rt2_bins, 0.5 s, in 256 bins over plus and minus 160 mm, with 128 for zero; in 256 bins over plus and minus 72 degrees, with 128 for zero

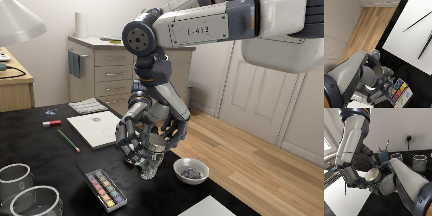R 429 -56 133, 2 84 -55, 97 12 21, 49, tips 19 14 125, 21 75 125, 3 79 125, -12 77 121, -28 71 109. L 422 -42 161, 20 -20 -96, 89 -37 26, 39, tips 21 -19 125, 21 -71 125, 4 -74 126, -13 -66 122, -28 -69 109. Camera 703 270 401, -63 -69 -36, -76 64 11

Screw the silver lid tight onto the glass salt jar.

0 128 128 128 128 128 128 166 127 128 128 128 128 128 128 128 128 128 128 128 128 128 128 128 128 129 128 128 128 114 137 164 137 129 104 133 126 109 131 128 116 129 128 118 128
